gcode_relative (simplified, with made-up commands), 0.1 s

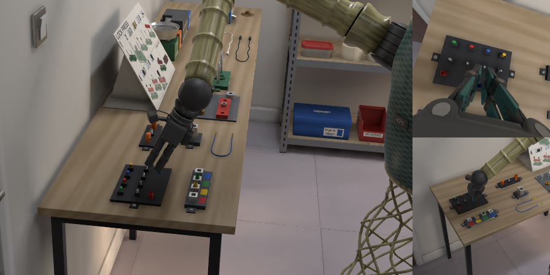R 781 -266 73, 36 -22 -90, -52 -85 0, 12. Base. Camera 1312 1313 962, -35 -83 -44, -93 37 5

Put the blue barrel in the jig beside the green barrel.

G91 G1 X-19.3 Y0.2 Z2.7 A0.0 B-0.1 C0.5 S8.0
